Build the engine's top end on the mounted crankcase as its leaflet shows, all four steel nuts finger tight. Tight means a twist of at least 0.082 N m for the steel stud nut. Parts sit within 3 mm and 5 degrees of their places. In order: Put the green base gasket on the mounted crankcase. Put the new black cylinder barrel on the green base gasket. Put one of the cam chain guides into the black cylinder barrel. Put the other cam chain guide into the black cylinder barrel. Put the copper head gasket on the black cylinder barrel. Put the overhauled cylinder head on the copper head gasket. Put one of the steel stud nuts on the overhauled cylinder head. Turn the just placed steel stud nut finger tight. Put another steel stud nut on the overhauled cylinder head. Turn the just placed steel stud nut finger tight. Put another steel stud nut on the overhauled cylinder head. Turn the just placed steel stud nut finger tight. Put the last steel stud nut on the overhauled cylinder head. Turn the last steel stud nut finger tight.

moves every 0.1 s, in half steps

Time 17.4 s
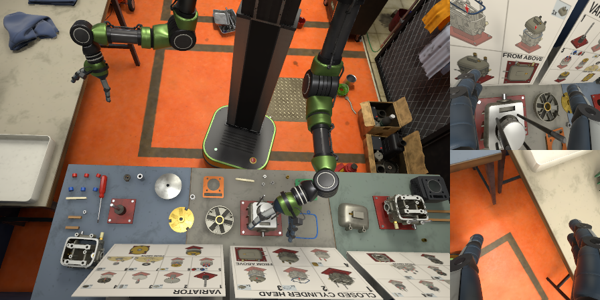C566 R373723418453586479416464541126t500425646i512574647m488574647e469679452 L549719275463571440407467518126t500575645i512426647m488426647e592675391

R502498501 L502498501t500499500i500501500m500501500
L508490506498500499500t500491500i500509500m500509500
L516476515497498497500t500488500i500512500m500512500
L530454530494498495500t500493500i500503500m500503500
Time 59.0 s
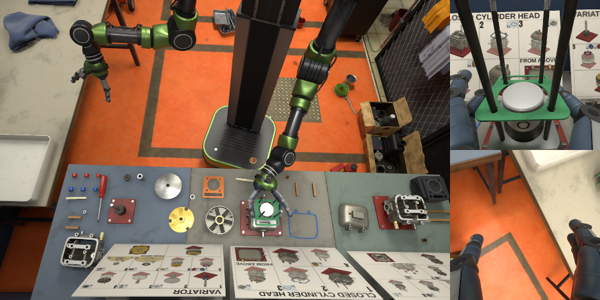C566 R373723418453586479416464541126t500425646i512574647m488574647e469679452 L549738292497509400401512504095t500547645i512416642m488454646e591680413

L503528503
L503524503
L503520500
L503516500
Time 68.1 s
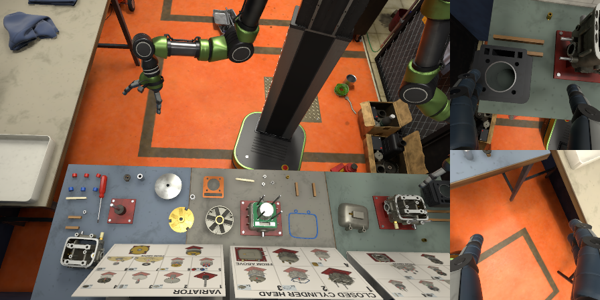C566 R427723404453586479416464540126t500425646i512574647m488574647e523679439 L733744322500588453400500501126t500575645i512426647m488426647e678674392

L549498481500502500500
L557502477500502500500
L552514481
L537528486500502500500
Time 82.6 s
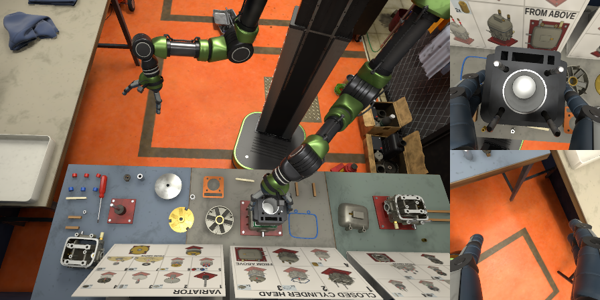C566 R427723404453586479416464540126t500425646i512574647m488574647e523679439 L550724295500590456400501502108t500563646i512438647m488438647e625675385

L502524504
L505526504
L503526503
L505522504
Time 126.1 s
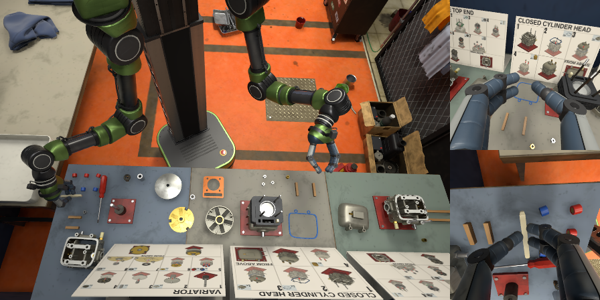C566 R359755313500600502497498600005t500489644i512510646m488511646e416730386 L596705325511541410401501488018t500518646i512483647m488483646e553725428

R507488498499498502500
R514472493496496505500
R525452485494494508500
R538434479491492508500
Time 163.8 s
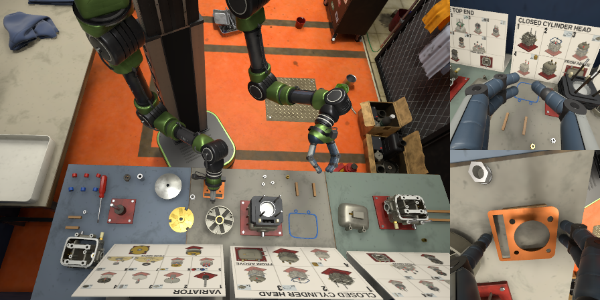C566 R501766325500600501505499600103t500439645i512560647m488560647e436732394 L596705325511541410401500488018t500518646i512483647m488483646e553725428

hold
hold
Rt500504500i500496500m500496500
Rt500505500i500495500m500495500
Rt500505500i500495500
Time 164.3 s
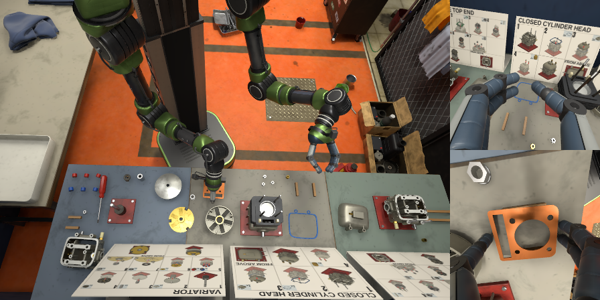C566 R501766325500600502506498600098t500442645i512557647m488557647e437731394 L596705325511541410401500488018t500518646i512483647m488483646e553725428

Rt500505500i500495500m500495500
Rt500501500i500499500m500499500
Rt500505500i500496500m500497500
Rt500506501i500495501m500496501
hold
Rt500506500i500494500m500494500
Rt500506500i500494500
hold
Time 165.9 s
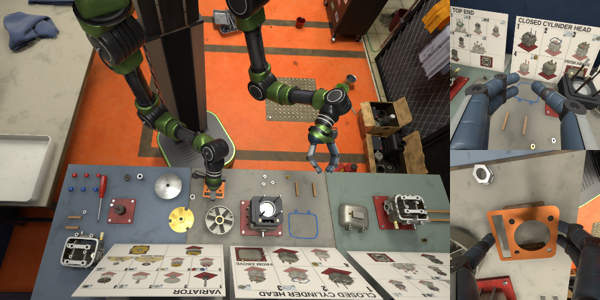C566 R501763325501600502506498600089t500447645i512553646m488553646e437731394 L596705325511541410401500488018t500518646i512483647m488483646e553725428

Rt500504501
hold
R499498502
hold
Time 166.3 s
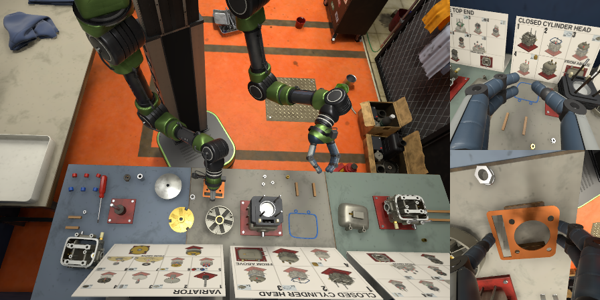C566 R501762325500600502506498600089t500447646i512553646m488553647e437731393 L596705325511541410401500488018t500518646i512483647m488483646e553725428

hold
R499506502
R499512502
R499518502
R499518502
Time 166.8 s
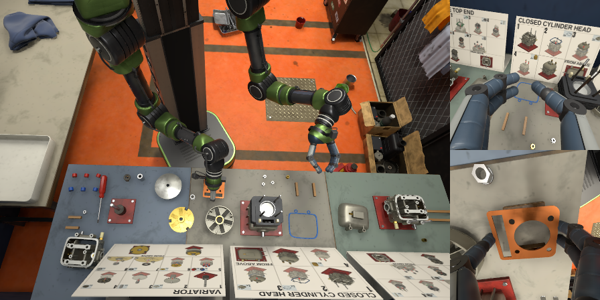C566 R501764325501600502506498600089t500447646i512553646m488553647e437731394 L596705325511541410401500488018t500518646i512483647m488483646e553725428

hold
hold
hold
hold
Rt500502500i500498500m500498500
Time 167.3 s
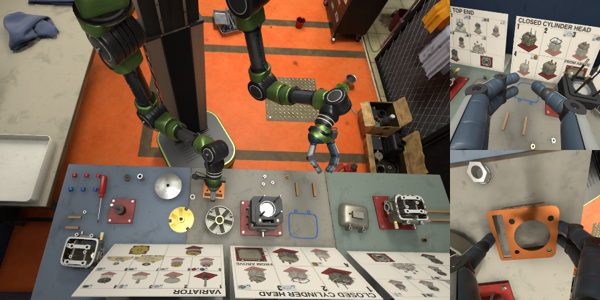C566 R501765325500600502506498600089t500447646i512553646m488553647e437731394 L596705325511541410401500488018t500518646i512483647m488483646e553725428

Rt500499500i500500501m500500501
Rt500498500i500502500m500502500
Rt500497500i500503500m500503500
Rt500496500i500504500m500504500
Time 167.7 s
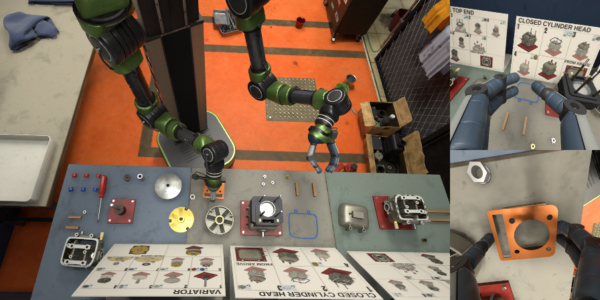C566 R501765325500600502506498600094t500444646i512556646m488556647e437731394 L596705325511541410401500488018t500518646i512483647m488483646e553725428

hold
Rt500497500i500503500m500501500
Ri500501500m500501499
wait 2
R497500500502500501500
R497498500
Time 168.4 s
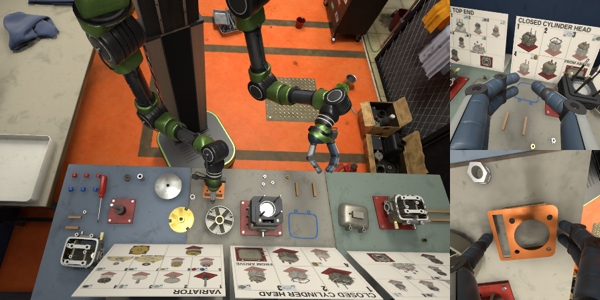C566 R501765325500600502506498600101t500441646i512558647m488558646e437731394 L596705325511541410401500488018t500518646i512483647m488483646e553725428

hold
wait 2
Rt500505500i500495500m500495500
hold
Ri500495500m500494500
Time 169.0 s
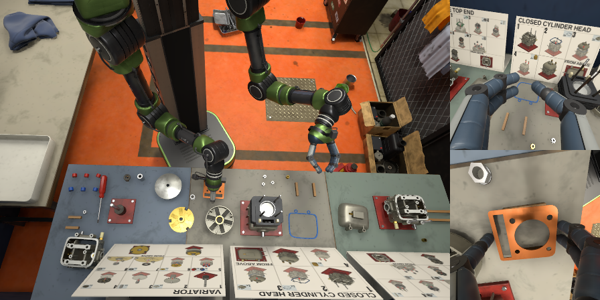C566 R501765325500600503506497600096t500443646i512556647m488556646e437731394 L596705325511541410401500488018t500518646i512483647m488483646e553725428

Rt500501500i500499500m500499500
Rt500504500i500497500m500497500
Rt500505500
Ri500496500m500496500
Rt500505501i500495501m500495501
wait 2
Rt500505500i500496500
hold
R499498502
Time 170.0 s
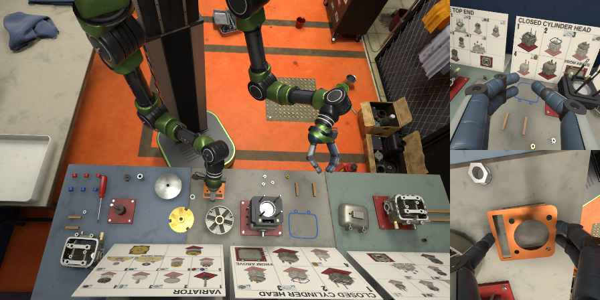C566 R501765325500600503506497600090t500446646i512553647m488553647e437731394 L596705325511541410401500488018t500518646i512483647m488483646e553725428

R499490502
R499482502
R499476502
R499478502
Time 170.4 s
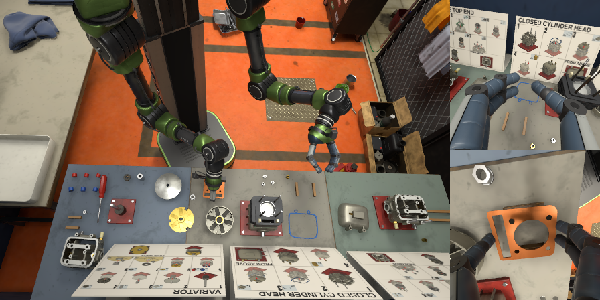C566 R501763325500600503506497600090t500446645i512553647m488553647e437731393 L596705325511541410401500488018t500518646i512483647m488483646e553725428

R497484500
hold
hold
hold
R500492500
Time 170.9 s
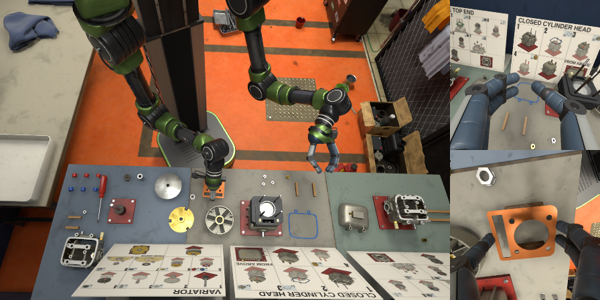C566 R501761325500600503506497600090t500446645i512553647m488553647e438731393 L596705325511541410401500488018t500518646i512483647m488483646e553725428

R499484502
R499478502
R499476502
R499476502
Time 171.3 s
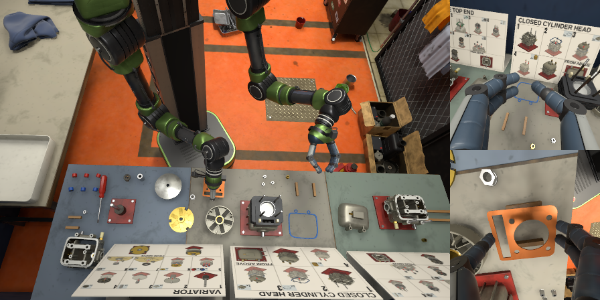C566 R501758325500600503506497600090t500446645i512553647m488553647e439731392 L596705325511541410401500488018t500518646i512483647m488483646e553725428

R499476502
R499476502
R499480502
R499486502
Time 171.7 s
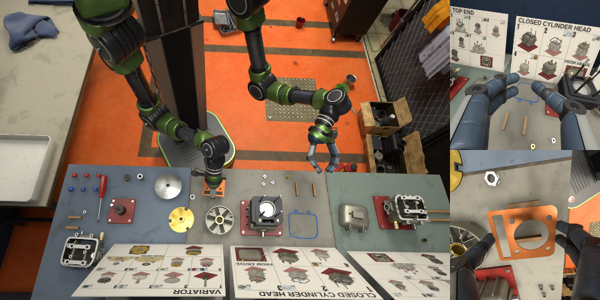C566 R501754325500600503506497600090t500446645i512553647m488553647e440731392 L596705325511541410401500488018t500518646i512483647m488483646e553725428

hold
hold
hold
R497488500
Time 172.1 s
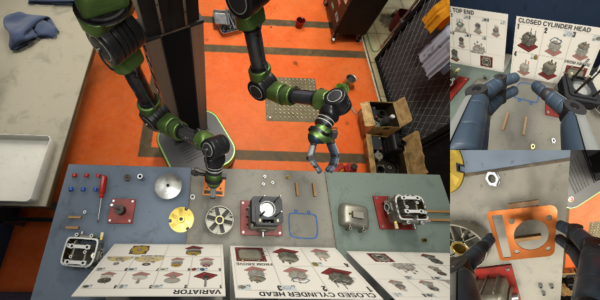C566 R501754325500600503506497600090t500446645i512553647m488553647e440731391 L596705325511541410401500488018t500518646i512483647m488483646e553725428

R497474500497500497500
R497456500495500496500
R499442502494500495500
R499426502494500492500
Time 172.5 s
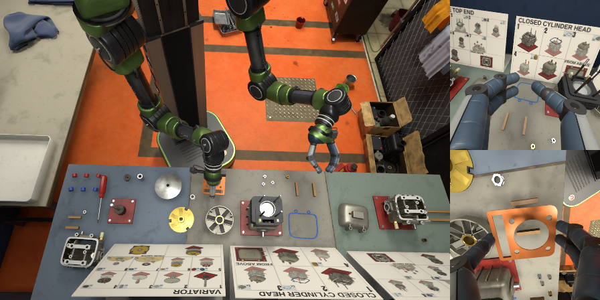C566 R501746325502600500506500600090t500446645i512553647m488553647e441731391 L596705325511541410401500488018t500518646i512483647m488483646e553725428

R500418500492500491500
R507412495492500491500
R516414490492500491500
R525414485492498491500
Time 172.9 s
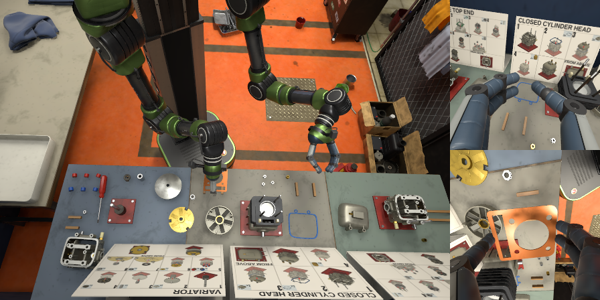C566 R503731324508600495506504600090t500446645i512553647m488553647e445730387 L596705325511541409401500488018t500518646i512483647m488483646e553725428

R532418480492498491500
R537422476494498492500
R540424473495500493500
R540424473
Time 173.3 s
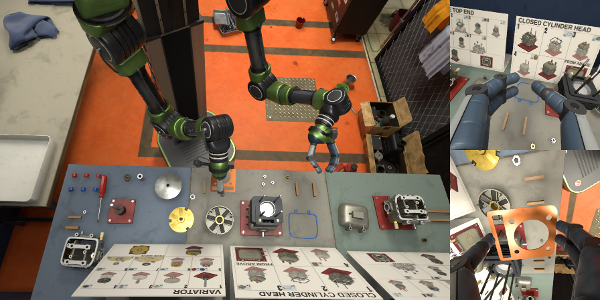C566 R510718319513599492506508600090t500446645i512553647m488553647e455726380 L596705325511541410401500488018t500518646i512483647m488483646e553725428

R541424472498500499500
R541424472
R544426471498498499500
R551440467
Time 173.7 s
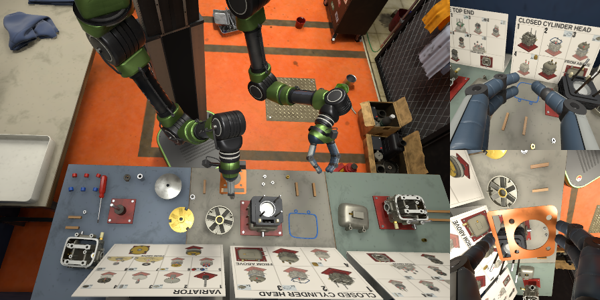C566 R518705314513599491505508600090t500446645i512553647m488553647e467719371 L596705325511541410401500488018t500518646i512483647m488483646e553725428

R559460460
R565480455502498501500
R571490452504498501500
R573496452506498505500
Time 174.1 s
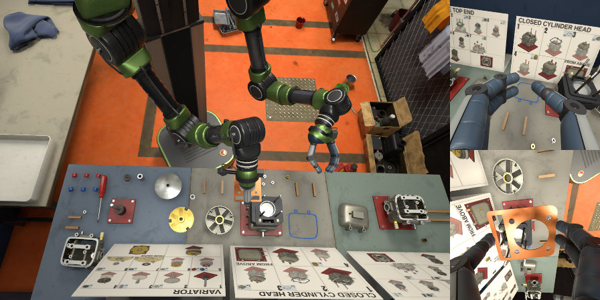C566 R530702306512599493504507600090t500446645i512553647m488553647e476712364 L596705325511541410401500488018t500518646i512483647m488483646e552725428

R575498450509500508500
R575498450511500509500
R573498452512498510500
R565500455511498509500
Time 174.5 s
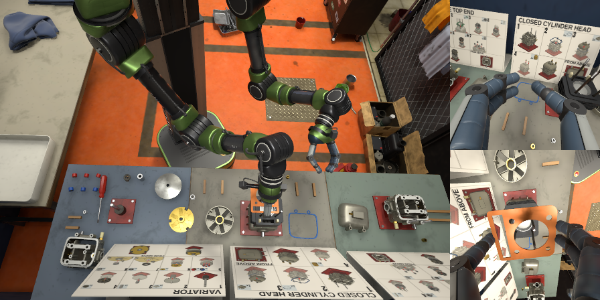C566 R541702299506600499503501600090t500446645i512553647m488553647e485701357 L596705325511541410401500488018t500518646i512483647m488483646e552725428

R554504462509498508500
R537512474506500505500
R520520485503500503500
R507524495
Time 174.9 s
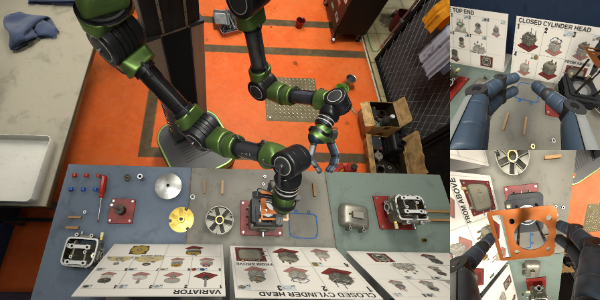C566 R550704293501600504503496600090t500446645i512553647m488553647e491693353 L596705325511541410401500488018t500518646i512483647m488483646e552725429

R500522500
R497516500
R497506500
hold
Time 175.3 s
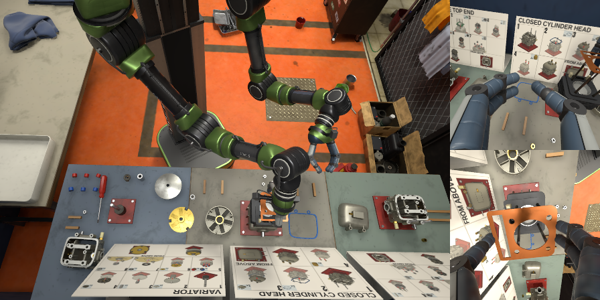C566 R550707293502600504503496600090t500446645i512553647m488553647e490694354 L596705325511541410401500488018t500518646i512483647m488483646e552725429

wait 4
R494498501
hold
hold
hold
R497500503
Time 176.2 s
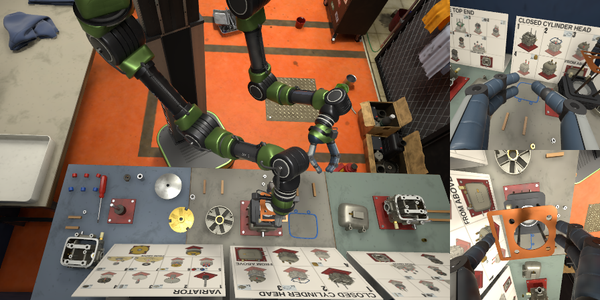C566 R550707293502600504503496600090t500446645i512553647m488553647e490694354 L596705325511541409401500488018t500518646i512483647m488483646e552725429

R496500505500498500500
hold
hold
hold
R496500502501500498500
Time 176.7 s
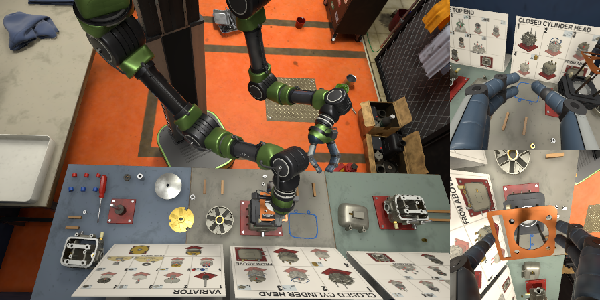C566 R549707293502600504502496600090t500446645i512553647m488553647e490695354 L596705325511541409401500488018t500518646i512483647m488483646e552725429

R496502502
R496504502
R496504502
R497504500
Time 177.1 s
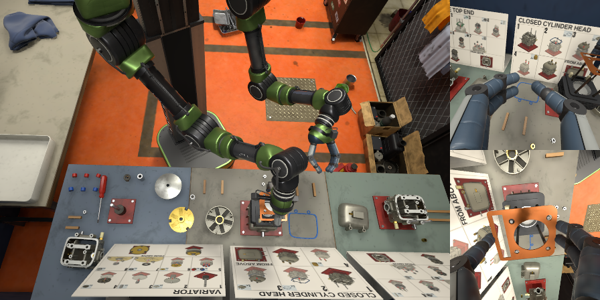C566 R549708294502600504502495600090t500446645i512553647m488553647e489695354 L596705325511541410401500488018t500518646i512483647m488483646e552725429

R497504500
R497504500
R496504502
hold
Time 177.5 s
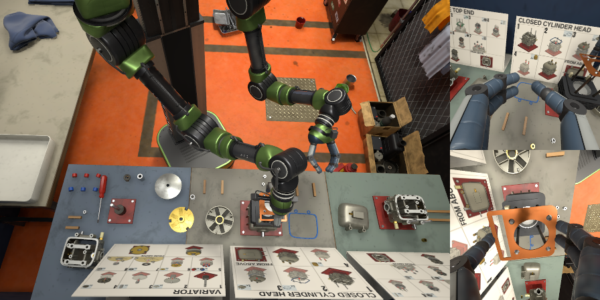C566 R549709294502600505502495600090t500446645i512553647m488553647e489696354 L596705325511541410401500488018t500518646i512483647m488483646e552725429

hold
hold
R499506502
R500514500
R500524500
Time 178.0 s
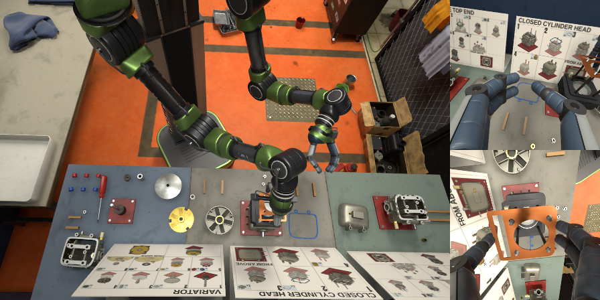C566 R549711294502600505502495600090t500446645i512553647m488553647e489696355 L596705325511541409401500488018t500518646i512483647m488483646e552725429

R499530502
R497534500
R496536502
R496536502
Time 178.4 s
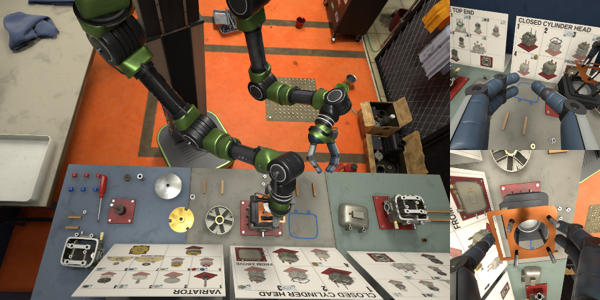C566 R550716294502600505502495600090t500446645i512553647m488553647e487698356 L596705325511541410401500488018t500518646i512483647m488483646e552725429

R497534500498500499500
R497528500
R497522500
R496512502
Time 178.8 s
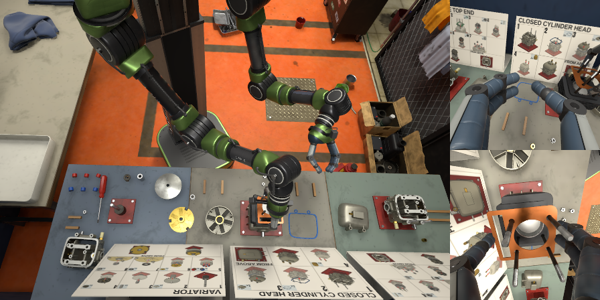C566 R550722293502600504502496600090t500446645i512553647m488553647e486701357 L596705325511541410401500488018t500518646i512483647m488483646e552725429

hold
hold
hold
R499500502
R499504502
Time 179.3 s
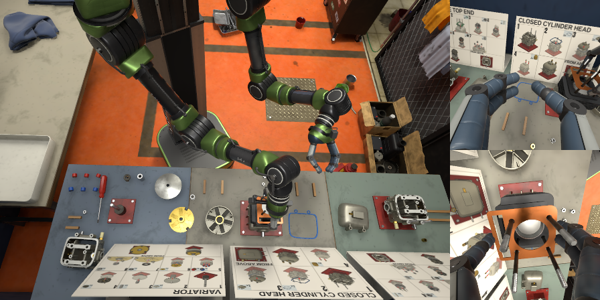C566 R550723294502600504502496600090t500446645i512553647m488553647e485701357 L596705325511541409401500488018t500518646i512483647m488483646e552725429

R497508500
R497510500
R497510500
R496510502
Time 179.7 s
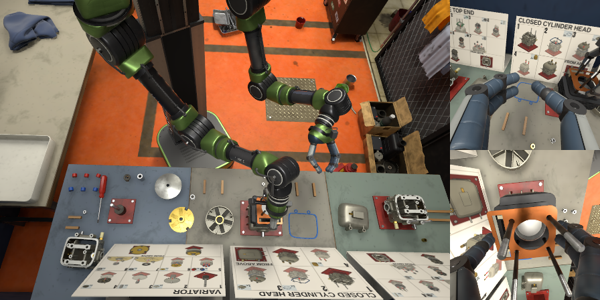C566 R550725293502600504502496600090t500446645i512553647m488553647e485701357 L596705325511541410401500488018t500518646i512483647m488483646e552725429

R496512502
R496512502
R497512500
R499510502
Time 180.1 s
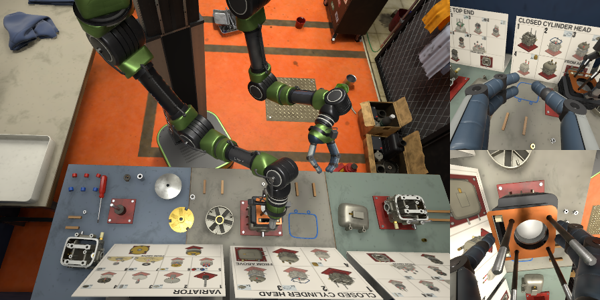C566 R549727293502600504502496600090t500446645i512553647m488553647e484702358 L596705325511541409401500488018t500518646i512483647m488483646e552725429

R499510502
R499510502
R497510500
R497508500
